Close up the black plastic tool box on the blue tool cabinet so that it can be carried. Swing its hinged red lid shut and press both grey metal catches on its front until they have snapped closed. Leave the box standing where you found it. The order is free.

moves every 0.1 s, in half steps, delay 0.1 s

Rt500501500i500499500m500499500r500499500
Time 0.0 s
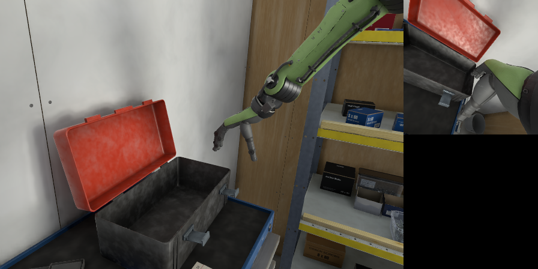C519 R525573426500600500417500555096t515488623i521606624m504606625r487607622e586471385

R502480521506502504500t500509501i500491501m500491500r500491500
R505452552514504511500t500511501i500487501m500488500r500488500
R512430573521506517500t500515501i500486501m500488500r500488500
R519426579522506516500t500513500i500488500m500488500r500488500
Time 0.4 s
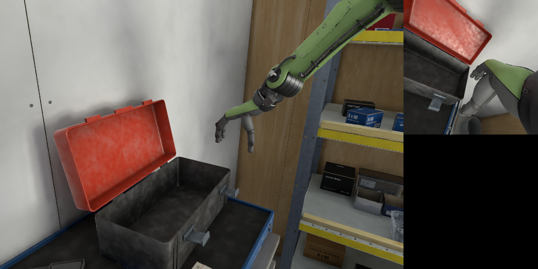C519 R526566433495600507418492557083t515497624i521595625m504597625r488597622e590470385

R526428576522506515500t500513500i500489500m500488500r500488500
R532430573522508515500t500506500i500491500m500489500r500489500
R540432572522508516500t500505500i500495500m500495500r500495500
R549434568522510515500t500501500i500499500m500500499r500497500
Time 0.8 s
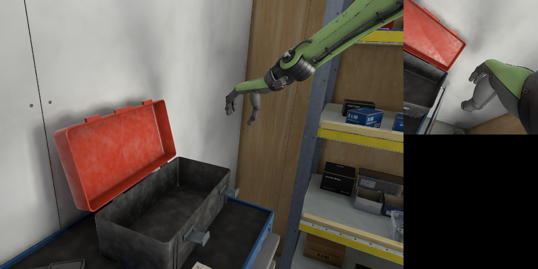C519 R532551450484596523423473558057t515510624i521582626m504583625r488583622e602469387

R557438567522510515500t500508500i500497500m500499500
R565444563522510515500t500502500i500499500m500498500
R569448564522512515500t500506499i500496499m500497500
R575452561520514515500t500498500i500501500
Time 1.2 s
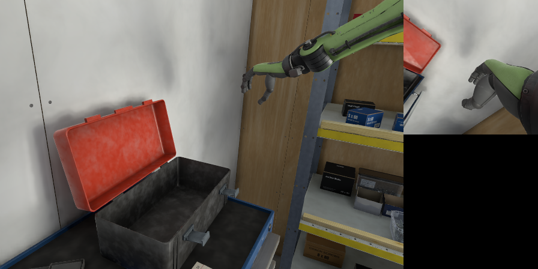C519 R544538465476589540431456557050t515515624i521579626m504581625r488581622e618472387

R578460560520516515500
R584468557519518514500
R589480553519520514500
R592490552519522514500
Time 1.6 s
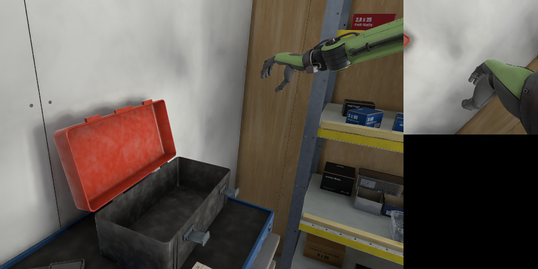C519 R561529478473579555444441558051t515514624i521580626m504580625r488581622e634482387

R592510547516524513500
R590530546512526512500
R577556536509526511500
R555578531505526511500
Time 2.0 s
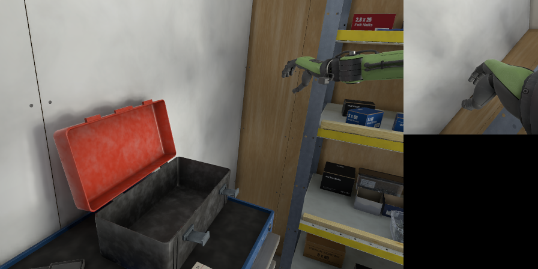C519 R582533489477570567461430560052t515514624i521580626m504580625r488581622e647501385

R518596516500522509500
R483604507494518507500
R454594498492512506500
R431582493489506505500
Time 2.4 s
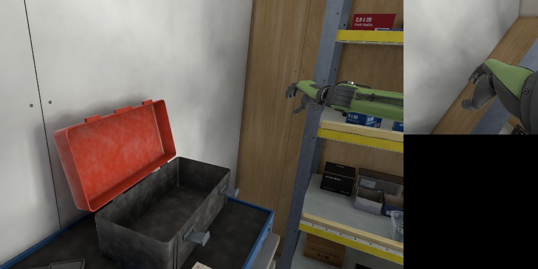C519 R584553492482570569475429566052t515514624i521580626m504580625r488581622e643532383

R419572485488502503500
R412558479489500500500
R407546477489496500500
R404540474489494500500
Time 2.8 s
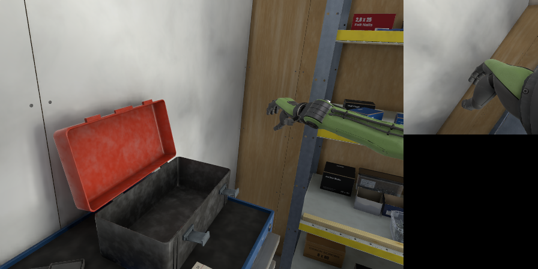C519 R566568488482575563477434572052t515514624i521580626m504580625r488581622e626550381

R400530471491492500500
R399522468491490500500
R400516465494490501500
R399510463494488501500
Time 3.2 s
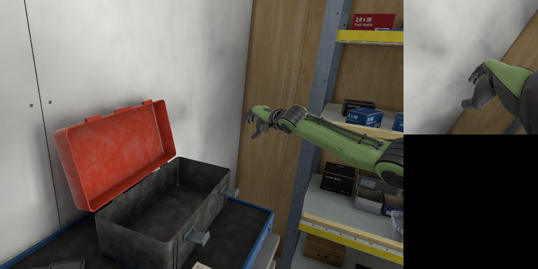C519 R545574482478579557473439575052t515514624i521580626m504580625r488581622e609557379

R398504461494488501500
R397498460496486500500
R399492459497486499500
R402488455497486499500
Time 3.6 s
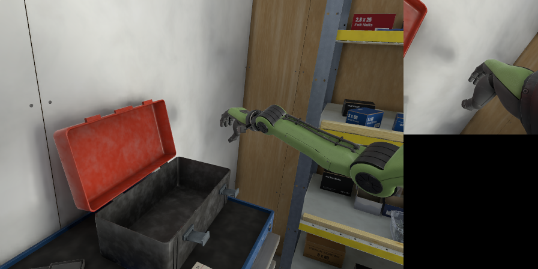C519 R523575474473581552465442574052t515514624i521580626m504580625r488581622e594559376

R403484453497486499500
R402480451497486499500
R404476450497484499500
R405474447499484498500
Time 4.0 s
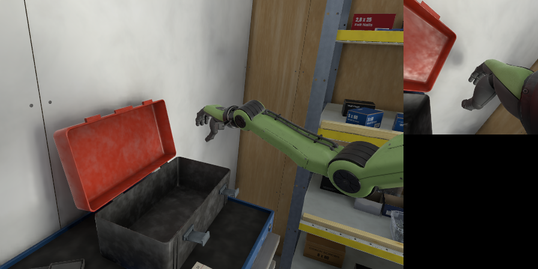C519 R500570462468583546456444570052t515514624i521580626m504580625r488581622e577557372

R409470446500484500500
R413466444502484499500
R414462443502484499500
R415460441502484499500
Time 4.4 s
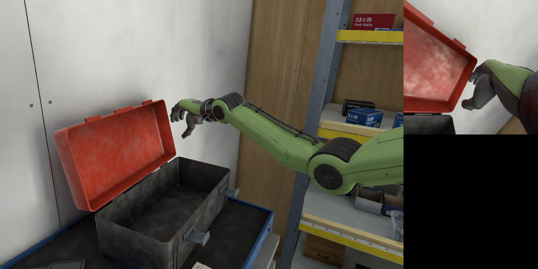C519 R483564452464583543448444565052t515514624i521580626m504580625r488581622e567554368

R416458438504482498500
R420456437504482498500
R424454435504484498500
R425450432504482500500m500502501
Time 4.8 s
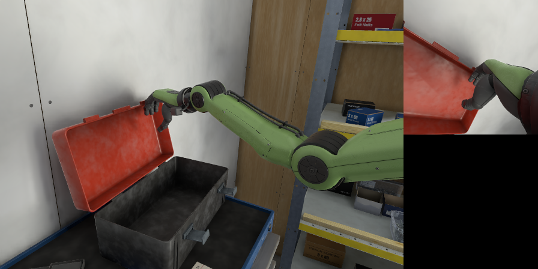C519 R465555440460582540440443557051t515514624i521580626m504579625r488581622e556549364

R427450432506482499500
R426448430506482499500i501506500
R441454445506486499500i501508500
R470484472i501504500
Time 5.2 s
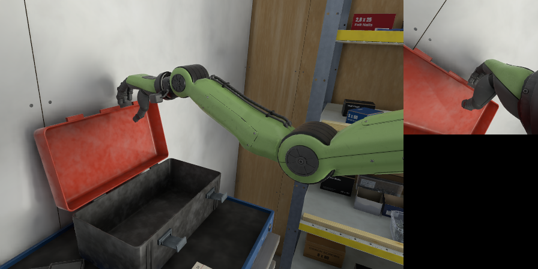C519 R451544426456581539433441546051t515513624i521579625m504580626r488581622e547543358

hold
Ri500499500
R503500501
hold
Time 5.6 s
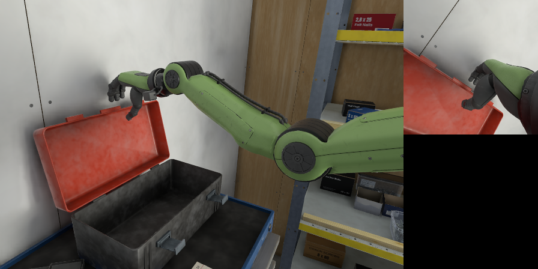C519 R449543424455581538432441544052t515513624i521581625m504580626r488581622e545542357

hold
R498500496500500500500
hold
hold
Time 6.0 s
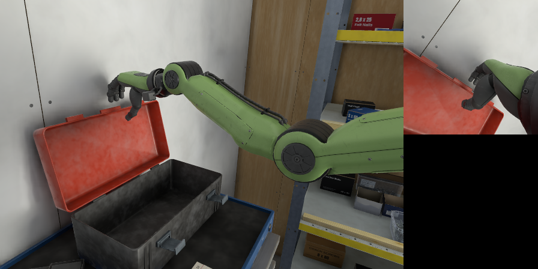C519 R449544423455581538432441544052t515513624i521581625m504580626r488581622e545542357

hold
hold
R482496499499498503500t500505500i500495500m500494500r500495500
R467492499501498506500t500512500i500488500m500487500r500488500
